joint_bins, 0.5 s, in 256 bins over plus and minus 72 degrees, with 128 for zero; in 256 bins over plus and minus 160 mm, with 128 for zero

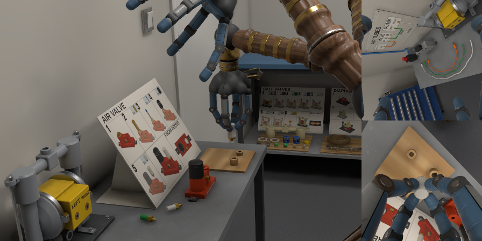R joints -88 61 96 119 -62 -99 -101, 510 -26 134, 0 0 -100, 33 94 0, 20, tips 0 -20 179, 20 0 179, 0 19 180, -20 0 179. L joints 72 62 -57 137 38 -108 109, 647 462 506, 74 28 -61, 2 -92 -40, 195, tips 0 110 179, 110 0 179, 0 -110 179, -110 0 179. Torso joints 376. Camera 549 1585 705, 7 -94 -32, -100 -5 -7

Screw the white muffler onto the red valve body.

133 125 113 107 129 125 57 6 128 128 128 129 128 127 128 128 128 128 128 128 128 128 128 128 128 128 128 255 128 128 128 128 128 128 128 128 128 128 128 128 127
